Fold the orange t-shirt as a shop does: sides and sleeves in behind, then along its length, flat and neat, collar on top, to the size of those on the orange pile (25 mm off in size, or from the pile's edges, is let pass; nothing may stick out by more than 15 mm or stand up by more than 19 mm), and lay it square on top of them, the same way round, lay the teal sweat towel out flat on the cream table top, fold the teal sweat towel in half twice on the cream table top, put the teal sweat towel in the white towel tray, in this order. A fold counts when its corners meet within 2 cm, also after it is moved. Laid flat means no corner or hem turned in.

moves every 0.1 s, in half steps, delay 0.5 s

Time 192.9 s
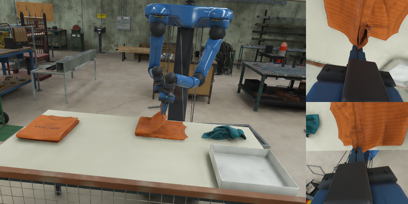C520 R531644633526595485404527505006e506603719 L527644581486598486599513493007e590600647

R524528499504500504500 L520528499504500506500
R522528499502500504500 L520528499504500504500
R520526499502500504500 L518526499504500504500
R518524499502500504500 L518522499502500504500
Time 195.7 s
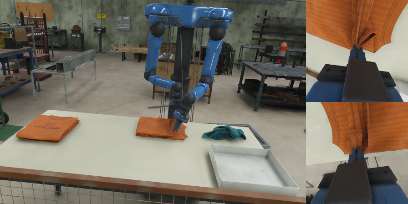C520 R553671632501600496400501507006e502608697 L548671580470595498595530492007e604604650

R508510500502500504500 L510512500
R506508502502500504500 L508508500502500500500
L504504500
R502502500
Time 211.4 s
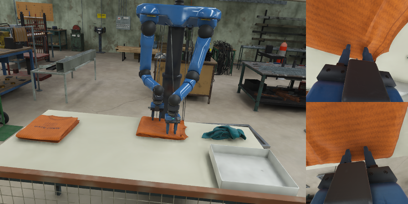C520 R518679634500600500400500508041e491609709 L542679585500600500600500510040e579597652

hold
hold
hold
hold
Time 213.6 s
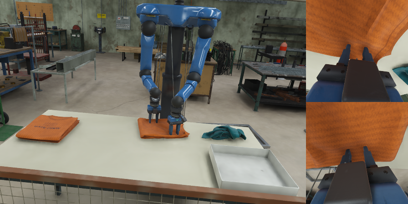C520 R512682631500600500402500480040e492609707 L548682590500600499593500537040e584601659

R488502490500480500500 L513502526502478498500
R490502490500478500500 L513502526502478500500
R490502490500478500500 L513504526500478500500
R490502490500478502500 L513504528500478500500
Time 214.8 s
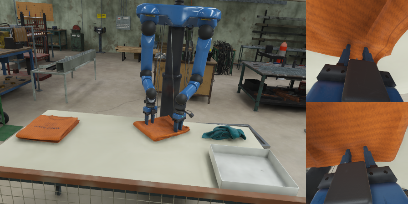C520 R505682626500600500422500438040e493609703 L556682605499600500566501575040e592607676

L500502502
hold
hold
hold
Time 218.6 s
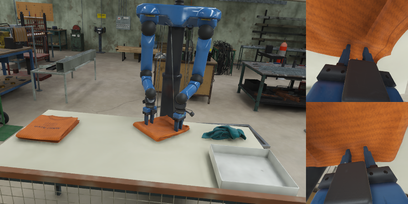C520 R505682625500600500424500435040e493609703 L556682607500600500563500578040e593608676

R498502490500478500500 L505502532500478500500
R498502490498478502500 L503502532502478500500
R500502490498480502500 L503504532502480500500
R500502490500480500500 L501502532500480500500
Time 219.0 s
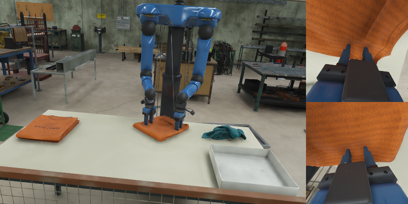C520 R504682623500600500435500424040e494609701 L558682613500600500551500586040e595609682

R500502490500480500500 L501502532500480500500
R502502490500480500500 L501502530502480500500
R504502492500480500500 L501502530502480500500
R504502492500480500500 L499502530502482500500
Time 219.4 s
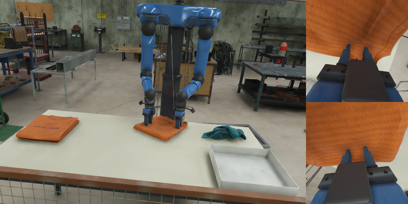C520 R504682621500600500448500415040e494609699 L558682619500600500537500593040e598609687

R504502492500482500500 L499502530500482500500
R504502492500482500500 L499502528500482500500
R504502494500484500500 L497502526502484500500
R504502494500484500500 L497502524502484500500
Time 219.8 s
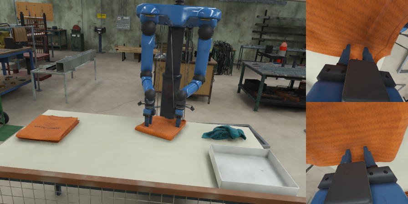C520 R504682619500600500461500408040e494609697 L558682626500600500522500597040e601609692

R504502494500484500500 L497502524500484500500
R506502494500486500500 L497502522500486500500
R506502496500486500500 L497502522502488500500
R506502496500488500500 L497502520502488500500
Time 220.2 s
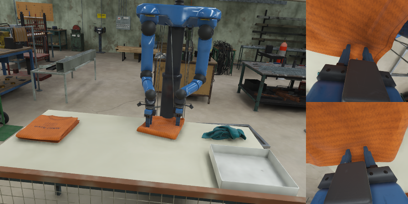C520 R505682618500600500473500404040e494609696 L558682631500600500510500600040e603609696

R506502496500488500500 L497502518500488500500
R504502498500488500500 L499502516500490500500
R504502498500490500500 L499502516502490500500
hold
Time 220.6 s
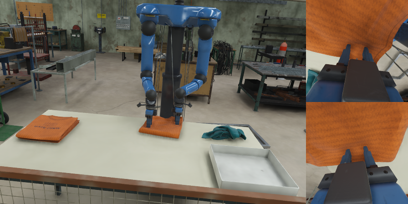C520 R506682617500600500484500401040e495609694 L557682636500600500499500600040e605609698

hold
L500502502
hold
hold
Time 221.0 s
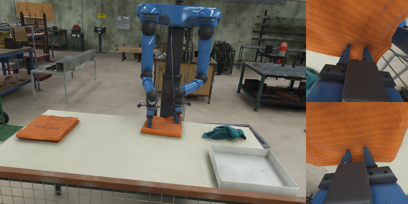C520 R507682616499600500492500400040e495609694 L556682639500600500491500600040e607609700

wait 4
R500492500 L500494502
R500482500500500498503 L500486502500500500503
R500474500 L500480502
R500472500498500500505 L500476500500500500504
R502472500 L500476500
R500474500 L500476500
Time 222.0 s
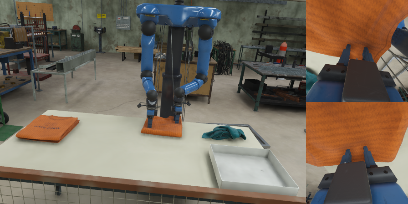C520 R507682616499600500492500400040e495609694 L556682640500600500490500599040e607609700

R498476502498500496500 L500476500498502502500
R496478506496500494503 L502478500498502504504
R494476510496500494500 L506478504496502506500
R492474512496500496500 L508476506494502506500
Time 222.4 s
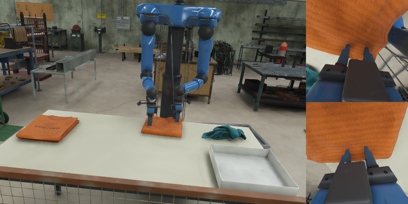C520 R507676616500600499492499400045e495609695 L556677640500600500490500599044e608609701

R489476518496500496500 L512476506496504506500
R485478522494500494504 L516478507496504506504
R481480527494500494500 L520478509494502506500
R477480529496500494500 L522478511494502506500
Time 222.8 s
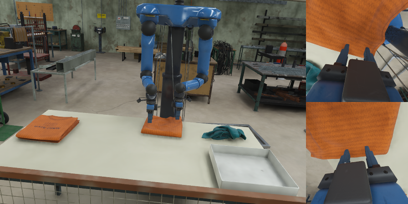C520 R506671617503600497492497400048e494609698 L557672640498600499491501600048e609609703

R475482533496500496500 L526480513496502504500
R475484535496500496504 L528482515496504504504
R473486537496500494500 L528484515496504506500
R471488539496500496500 L530486515496502506500
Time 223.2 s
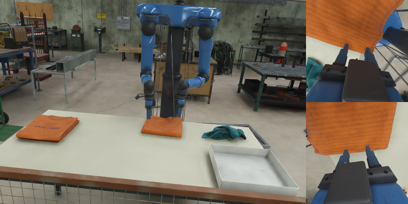C520 R503666621507600493492494401052e493609706 L560667641493600495493505600052e613607709

R471492539496500496500 L532490515496502504500
R473494539496500496503 L530492515496502504503
R473496537498500496500 L528492515496502504500
R475496533498500498500 L528494513496502504500
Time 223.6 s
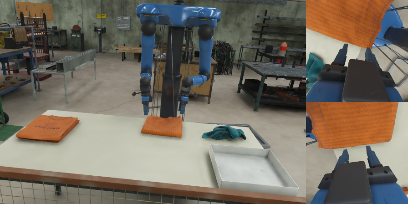C520 R499662627510599490492491401056e494609713 L565663644489599492495507600056e616606715

R477498531498500498500 L526496511
R481498527498500498500 L522498511498502502500
R488500514
L502500502
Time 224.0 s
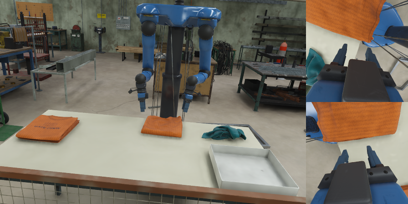C520 R492660637514598487491488401059e498606724 L572660648484598489497510599059e617602727

hold
hold
B499499501
B498497506
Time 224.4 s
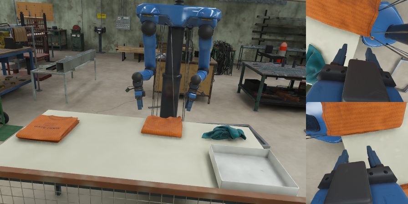C520 R487659643516598485491486401059e502605728 L577660650482598488498512599059e616599732

B495495513
L500498502 B493492520
B491489526
B489487532
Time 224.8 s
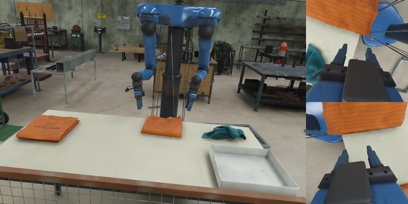C520 R487660643516598485491486401059e502605728 L577660650482598488498512599059e616599733

B486484538
B484482545
B483479550
B482477555
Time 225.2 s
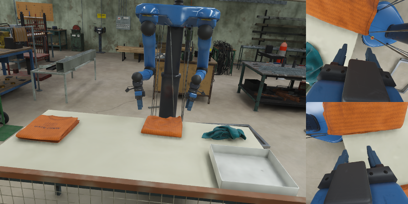C520 R488660643516598486495487401059e500605728 L578660653482598487494512599059e613599737

B480475560
B478473565
B477471569
B476470572
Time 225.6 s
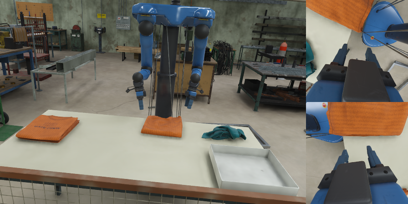C520 R491660642518598488508487401059e490605729 L579660665484598485481512597059e600599755

B475469575
B474467578
B474466580
B474466582
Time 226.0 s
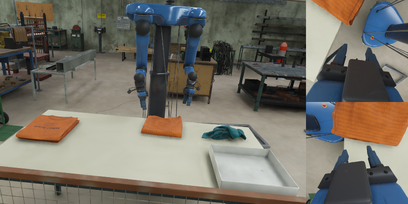C520 R495660642520598492527487405059e477605727 L577660681487598482463512592059e580599774

R498500499 B473465583
B473465583
B473465583
B473466582
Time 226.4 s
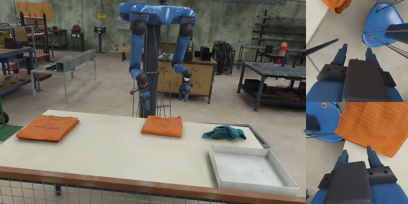C520 R500659644521598497548486414059e463605721 L571659701492598479442512581059e552599792

B473466582
B474467580
B475467577
B475469574
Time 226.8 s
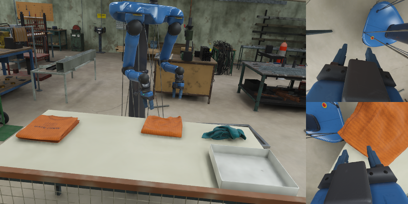C520 R505659646521598502569486429059e450605712 L559659719497598478424512563059e518599802

B476470571
B478472567
B479474563
B480476559
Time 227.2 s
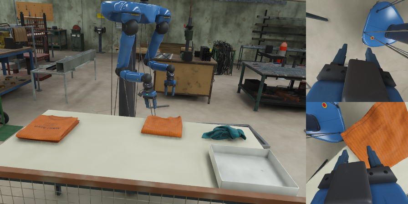C520 R509659649521598507583486445059e442605703 L546659732502598478412512545059e491599805

B482478554
B484480549
B485483543
B487486536
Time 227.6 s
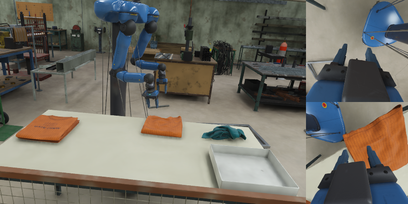C520 R512659653519598511593486465059e435605690 L529659742507598479404512525059e461599801

B489488530
B492490524
B494493518
B496496510
